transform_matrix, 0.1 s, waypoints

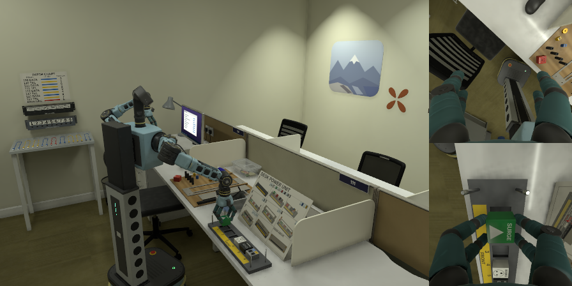R 124 -616 823, 0 1 -100, 94 -34 -1, 38, tips 19 -27 130, 19 28 131, -19 27 131, -19 -27 131. L 309 321 1127, 0 1 -100, 34 -94 0, 112, tips 19 66 131, 19 -66 131, -19 -66 131, -19 66 131. Base. Camera -956 -1637 1672, 68 68 -28, 70 -71 -2
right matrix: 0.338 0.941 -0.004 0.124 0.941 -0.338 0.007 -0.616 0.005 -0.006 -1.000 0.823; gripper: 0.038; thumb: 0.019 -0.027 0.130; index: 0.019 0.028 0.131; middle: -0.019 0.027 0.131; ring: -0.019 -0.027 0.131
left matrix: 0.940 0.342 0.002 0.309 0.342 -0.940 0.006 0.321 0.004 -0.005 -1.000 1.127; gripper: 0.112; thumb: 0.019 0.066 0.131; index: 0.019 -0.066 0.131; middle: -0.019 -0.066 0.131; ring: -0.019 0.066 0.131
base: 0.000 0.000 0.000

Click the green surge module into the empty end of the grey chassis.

right matrix: 0.332 0.943 -0.005 0.124 0.943 -0.332 0.003 -0.616 0.001 -0.006 -1.000 0.811; gripper: 0.023; thumb: 0.019 -0.001 0.121; index: 0.019 -0.015 0.108; middle: -0.019 -0.015 0.108; ring: -0.019 0.014 0.109
left matrix: 0.940 0.342 0.001 0.309 0.342 -0.940 0.005 0.322 0.003 -0.004 -1.000 1.127
